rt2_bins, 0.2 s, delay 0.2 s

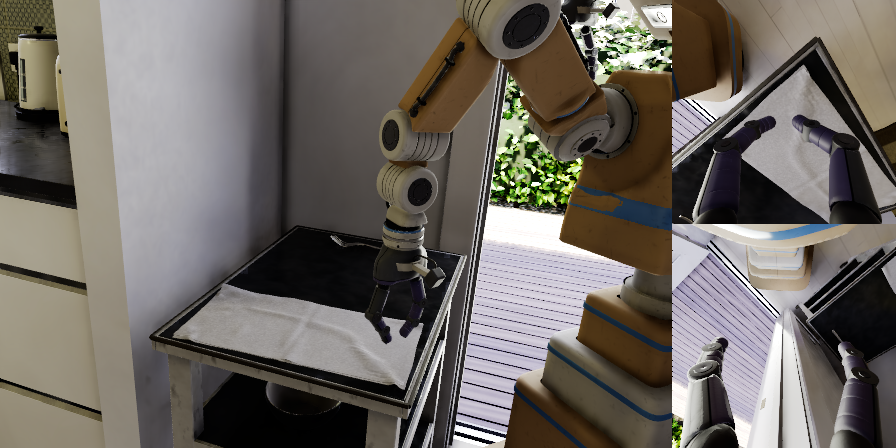R 280 44 1110, 0 0 -100, 0 100 0, 126, tips 0 -74 146, 0 74 147. L 48 556 739, -1 -2 -100, -15 99 -2, 18, tips 0 18 146, 0 -17 147. Camera -581 973 1182, 85 -41 -34, -42 -91 5

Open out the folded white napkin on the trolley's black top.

0 128 128 128 128 128 128 0 128 128 128 128 128 128 123 131 126 128 128 124 217 128 128 128 128 128 128
